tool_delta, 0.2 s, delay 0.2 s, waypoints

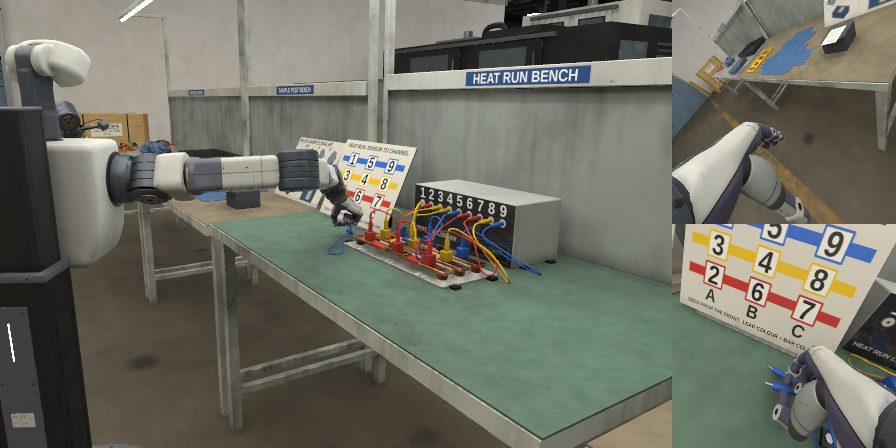R 20 404 1634, -21 93 31, 84 0 55, 0, tips 18 35 106, 19 57 107, 6 43 65, -10 41 58, -21 40 53. L -796 249 1705, 0 100 0, 3 0 -100, 96, tips 15 12 123, 21 -106 124, 4 -106 125, -13 -107 122, -28 -104 102. Base. Camera 1252, 0 23 97, 100 0 0

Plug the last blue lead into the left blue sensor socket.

R457525441501440502499t500502499i500498499m500501500r500500500l500501501 L500500500 B500500500
